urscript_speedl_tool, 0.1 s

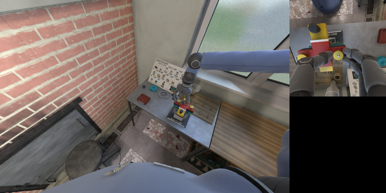R 283 661 505, 0 100 0, -73 0 68, 29, tips 0 -26 176, 15 25 178, -15 26 178. Base. Head 2 50. Camera 1672, 0 77 64, 100 0 0

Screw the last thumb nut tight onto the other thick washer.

speedl(in_tool([-0.006, 0.000, -0.002, 0.03, -0.01, -1.82]), a=5)
rq_move(205)
set_thumb([0.000, 0.000, 0.000])
set_index([0.000, 0.000, 0.000])
set_middle([0.000, 0.000, 0.000])
set_base([0.000, 0.000, 0.00])
set_head([0.00, 0.00])
